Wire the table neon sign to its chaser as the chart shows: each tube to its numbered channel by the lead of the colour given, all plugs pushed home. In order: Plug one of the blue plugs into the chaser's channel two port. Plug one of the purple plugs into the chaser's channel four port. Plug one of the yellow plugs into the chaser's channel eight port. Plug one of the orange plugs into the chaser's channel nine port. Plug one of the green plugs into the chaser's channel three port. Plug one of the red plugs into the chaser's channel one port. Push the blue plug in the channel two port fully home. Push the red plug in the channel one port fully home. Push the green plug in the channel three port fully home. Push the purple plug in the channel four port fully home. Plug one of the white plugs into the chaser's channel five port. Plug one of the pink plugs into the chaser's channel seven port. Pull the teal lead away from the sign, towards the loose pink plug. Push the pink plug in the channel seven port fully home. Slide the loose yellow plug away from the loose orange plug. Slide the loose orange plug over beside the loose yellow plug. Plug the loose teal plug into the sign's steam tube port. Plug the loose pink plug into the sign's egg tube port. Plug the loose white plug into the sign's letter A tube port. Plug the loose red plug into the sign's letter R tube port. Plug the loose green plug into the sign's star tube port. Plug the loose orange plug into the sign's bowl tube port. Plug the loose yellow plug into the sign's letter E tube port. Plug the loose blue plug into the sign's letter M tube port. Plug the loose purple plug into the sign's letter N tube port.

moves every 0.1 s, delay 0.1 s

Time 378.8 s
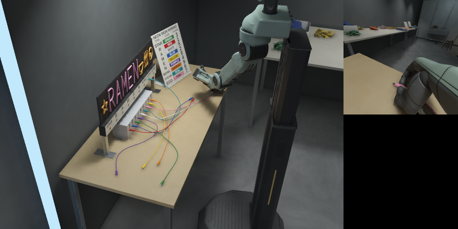C536 R583865826510587548599497486000t522541628i525566630m508553581r486549572e576784726

R498493500i501495498r500501497
R496487500501498500500t500503499i500497499m500501497
R491481498500495500500t500501499i500498499m500501499r500502499
R485477496500492500500m500501500r500501500
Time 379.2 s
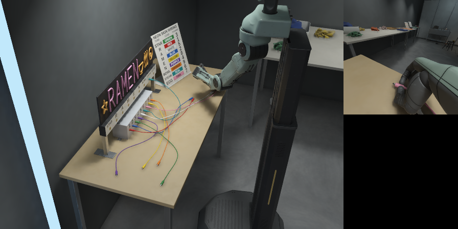C536 R582861826508587548599497488000t523541628i525566630m508553576r486550569e576786724

R477476495500489500500t501503499
R470478493500486500500t501504499i501497498
R465480492500484499500t501505499i501496498m500500499r500501499
R462482491500483500500t501505498
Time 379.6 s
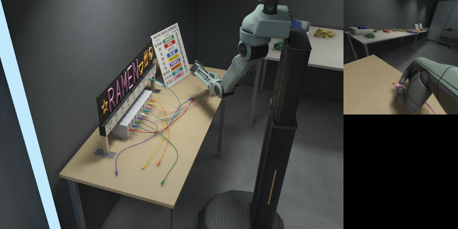C536 R570851823500588548600497506000t523541628i525566630m508554577r486551569e577793714

R461484491500483500500t501506498i501495497
R461484491500484500500
R461484491500484500500t501507498i501493497
R461484492500483500500t501506498
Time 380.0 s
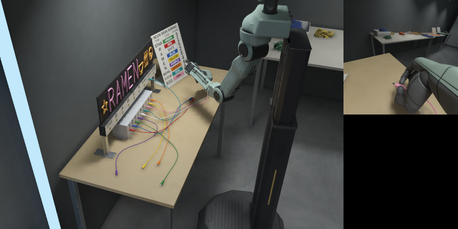C536 R552843819488588546595497531000t523542628i525566631m508554576r486552568e576796707

R462484492499483500500
R462484492499484501500t501507497
R461484492500484501500t501506497
R461484492500483500500t501507497
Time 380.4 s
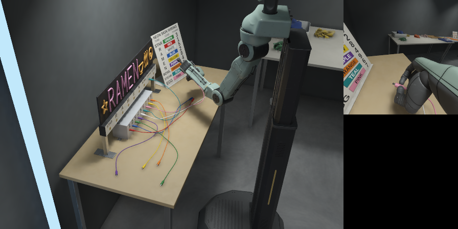C536 R535836815477588541584497554000t523542628i525566631m508554576r486552568e574797703

R461483492500483500500t501506497
R461483491500484500500t501505498i501494497
R461483492500484500500i501495497
R461483492499483500500t501504498i501496498
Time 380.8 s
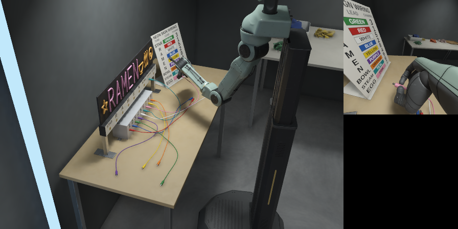C536 R517829811469589534568496573000t523542628i525566631m508554576r486552568e571797701

R461483492499483501500m500500501
R462484493500484501500
R464488494500486500500t501505498i500495497
R467494496500488500500t501506498i500494497m500500499
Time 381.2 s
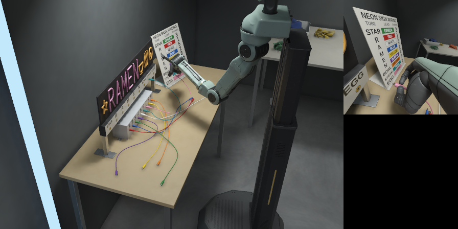C536 R499822807462589525548496588000t523542628i525566631m508554577r486552568e567795703

R472502499500492501500t501507497i501493496
R480508502500496501500
R487510503500498500500
R492507503
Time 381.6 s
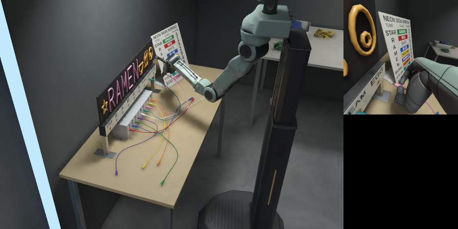C536 R488823807459589520539497592000t523542629i525566631m509554576r486552568e563792705

R496504501
R499502500t501505498i501495498
Rt501503498i501497498m500500501
Rm500500502r500499501
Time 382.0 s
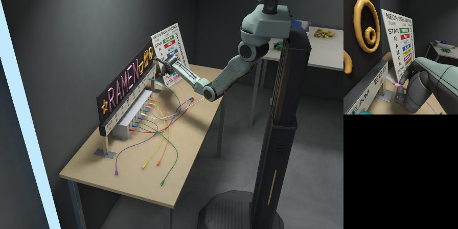C536 R486825808459589520538496592000t523542629i525566631m509554576r486552568e561791706

hold
R498500500t501503499m500500502r500499502
R495500501499499500500
R492500503499498499500
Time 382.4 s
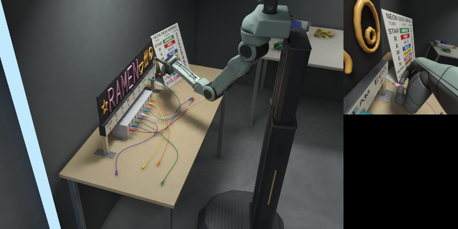C536 R486825808459589520538497592000t523542628i525566631m508554578r486551569e561791706

R488500505500497499500
R486500505500497499500
R487501504499497499500
R489500503
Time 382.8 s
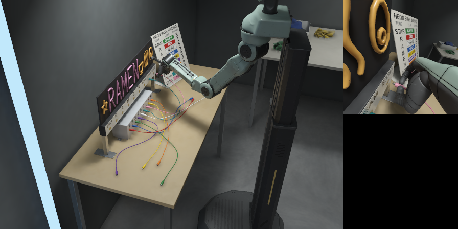C536 R481826810460590518534497594000t523542628i525566631m508554578r486551570e558788709

R493500502500499500500
R495499502
R497500501
R498500501
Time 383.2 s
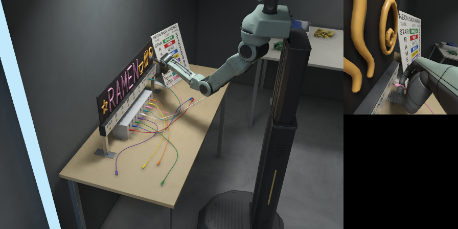C536 R477826811460590517533497594000t523541628i525566631m508554578r486551570e555786711

R498500500
Rt501505498i500496498m500500499r500500499
Ri500495498
Rt501506497i501494497m500500498r500501498
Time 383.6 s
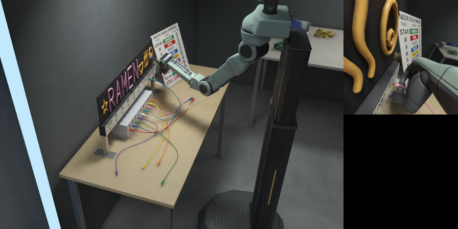C536 R477826811460590517533497594000t523541628i525566631m508554578r486551569e555786711

Rt502511495i502490494m499500500r500501500
R499499500t503517491i504484490r500500501
R498498500t503520489i504482488r500499500
R498498500i504481488m500500499r500500499
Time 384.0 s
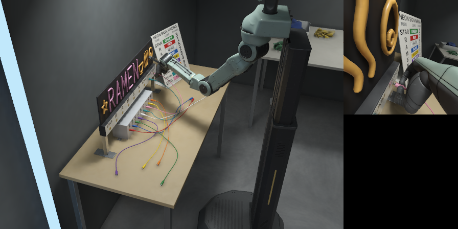C536 R477826811460590517533497594000t523542628i525566631m508554577r486551569e555786711

R497498500t503520489
R495497500
R493497501
R492498501
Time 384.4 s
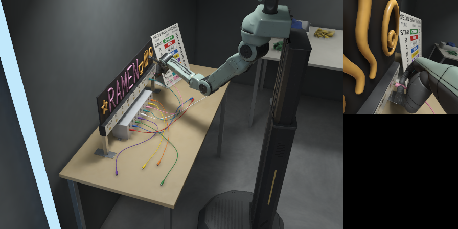C536 R477825811460590517533497594000t522543628i525566632m508554576r486552568e554785711

R491498501
R490498502
R489498501
hold
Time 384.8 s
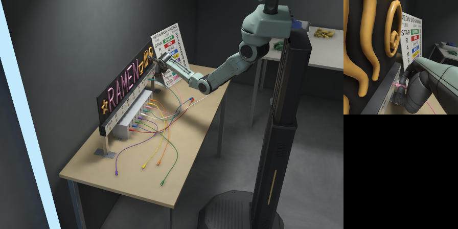C536 R476825811460590517533497594000t521543628i525566632m508554576r486552568e553784712

R493499500
R497499499
R499499499
hold
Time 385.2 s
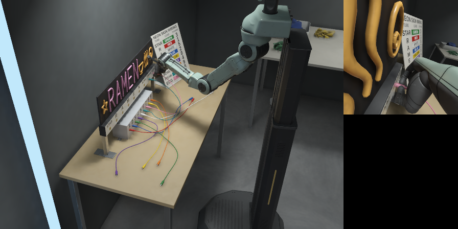C536 R475825811460590517533497594000t521543628i525566632m508554576r486552568e553784712

hold
Rt504515492i503485490
R499499499t502505498i501494497
Rt500499500i500501500
hold
Rt500499500i500501500
Rt500498500i500501500
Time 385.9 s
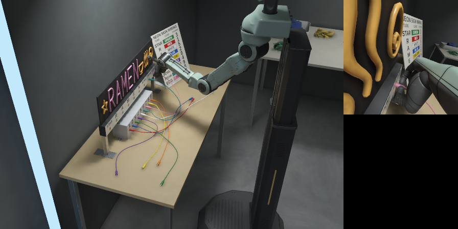C536 R475825811460590517533497594000t521542629i525567632m508554576r486552568e553784712

Rt500496500i500503500
Rt500493500i499509499m500499504r500499503
Rt500491501i498512498m500499508r500498507
Rt501492502m500498509r500497508
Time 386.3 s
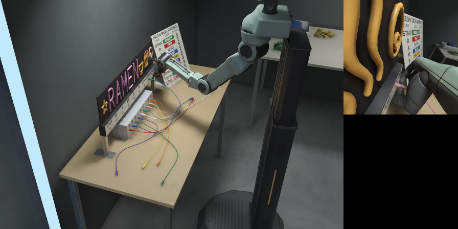C536 R474825811460590517533497595005t521538628i524571632m508553577r486551568e553784712

Rt501497500i499504499m500500507r500498507
Rt501500499m500500505r500499505
Rt500502499
Rm500500502r500500502
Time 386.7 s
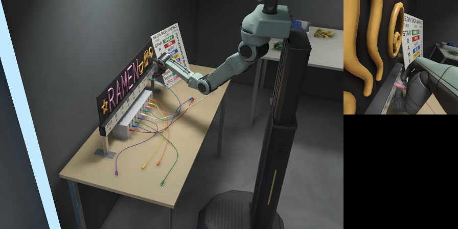C536 R474825811460590517533497595015t522532629i523580630m508552587r486548578e553784712

R501500500
R501499501
R501496500
R501492500
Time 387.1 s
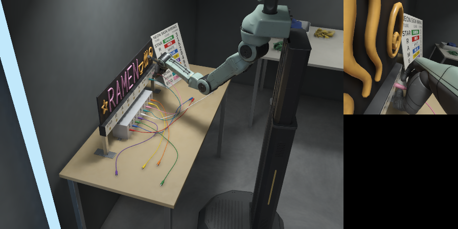C536 R475825811460590517533497594014t522533629i523580630m508552589r486548580e553784712

R503489499m500500501
R509487498500501500500
R516487496500503500500
R525489496500506500500
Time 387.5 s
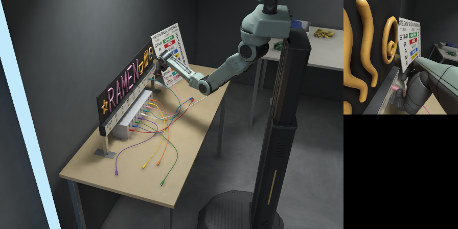C536 R478820811460590517534497594013t522533629i523580630m508552590r486548580e554785711

R533492495500509500500
R537496496500512500500
R539499497500515500500
R539501497500517500500
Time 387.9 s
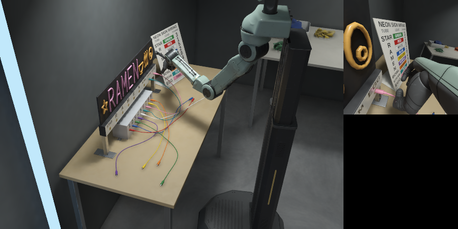C536 R492816809462590524548497588013t522533629i523580630m508552590r486548580e560790707

R539502497500517500500
R540504497500517500500
R540505498500518500500
R539509498500518500500
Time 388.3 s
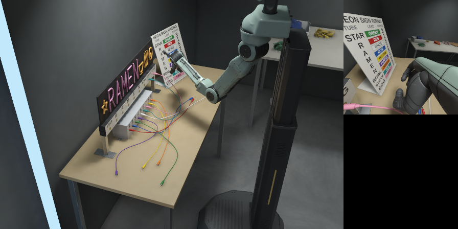C536 R510818808469589533569497573013t522533629i523580630m508552590r486548580e565794704

R537514497501518500500
R536518497501518499500
R535520498500518499500
R535522498500518500500
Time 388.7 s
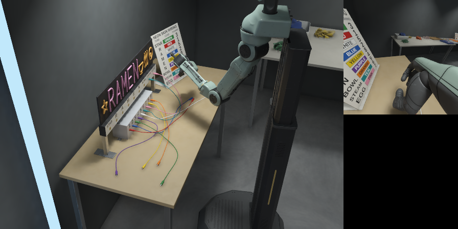C536 R527824807478589541586497552013t522533629i523580630m508552590r486548580e569796701

R535523498501518500500
R534522498501518499500
R534522498500518499500
R534522497500518500500
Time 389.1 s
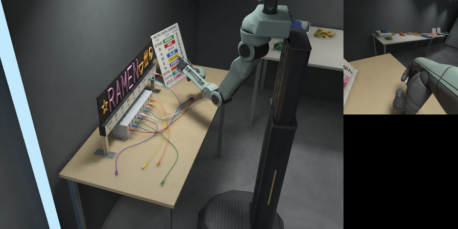C536 R543834807490588546596497526013t522533629i523580630m508552590r486548580e572797701

R534522498501518500500
R534522498501518500500
R534522498500517500500
R530522499500516499500
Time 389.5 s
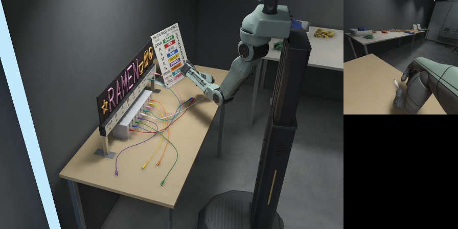C536 R559844806502587549600498499013t522533629i523580630m508552590r486548580e574797703

R526523502500514499500
R520522504500510500500
R513519504500506500500
R506513504500503500500
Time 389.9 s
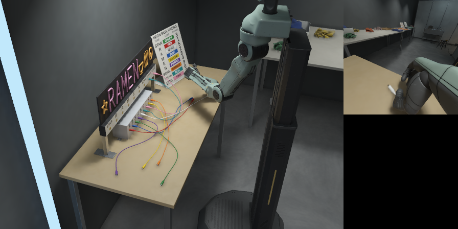C536 R570854807512587547598497481013t522533629i523580630m508552590r486548580e575795708

R502509504
hold
hold
R500500500
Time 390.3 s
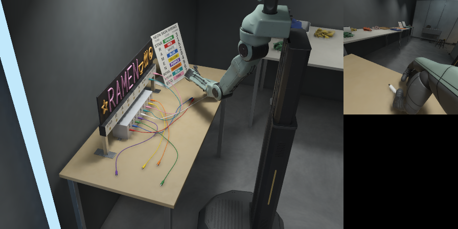C536 R571857809513587547598497479013t522533629i523580630m508552590r486548580e574794711

hold
hold
R500501502
R501504505
R502507508
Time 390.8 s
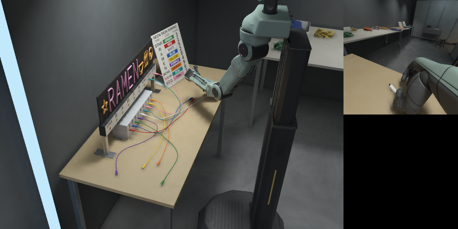C536 R571858809512587547598497479013t522533629i523580630m508552590r486548580e574794711

R502509511500500499500
R501510511
R501510508
R501510504
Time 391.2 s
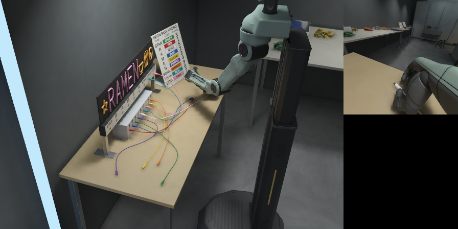C536 R571862814513587547598496479013t522533629i523580630m508552590r486548580e572790717

R501509501
R500505500
R500503500
hold
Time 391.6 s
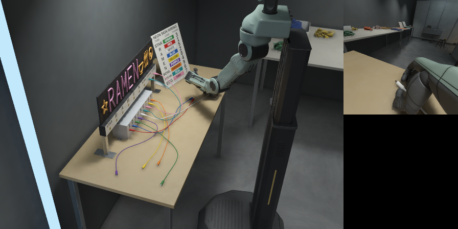C536 R572865815513587547598497479013t522534628i523580630m508552590r486548580e571788719

R500502500
Rt500499500
Rt500498501
Rt500500501i500499500
Rt500503501i501495500
hold
Rt500503500i501495500
R501502499t499502500i500495500
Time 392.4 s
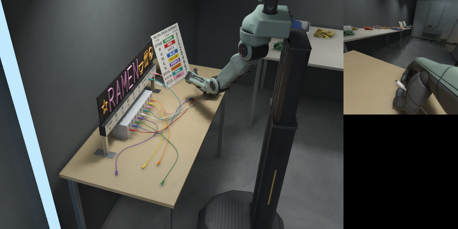C536 R571865815513587548598497479009t523536628i524576630m508552590r486548580e571788719

Ri500495500
Rt499502500i500495500
Rt499502500i500495500
Rt499503500i500495500
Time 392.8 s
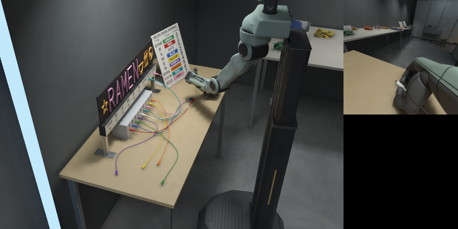C536 R572865815513587548598497479004t523538628i524571631m508552590r486548580e571788719

Rt499503501i500495500
Rt499500500i500499499m500500499
Rt500503498i501497497m500500497r500501497
Rt500505497i501495496m500500496r500500496
